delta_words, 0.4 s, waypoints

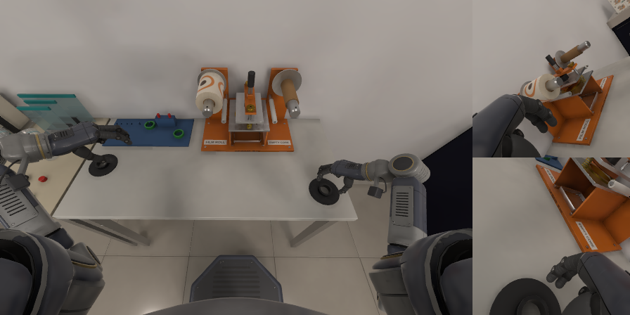R 359 608 310, -5 100 -5, -70 0 71, 68, tips 15 5 125, 24 88 126, 6 89 125, -10 40 66, -21 39 59. L -346 408 319, 36 88 30, -68 47 -56, 62, tips 15 -8 125, 24 -85 125, 6 -86 126, -10 -40 66, -22 -39 59. Base. Head 0 54. Camera 670, 0 81 58, 100 0 0

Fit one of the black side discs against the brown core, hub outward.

R right 1 down 16 close 8t500504500i500496500m500495500r500500500l500500500 Lt500500500i500500500m500500500r500500500l501501500 B500500500
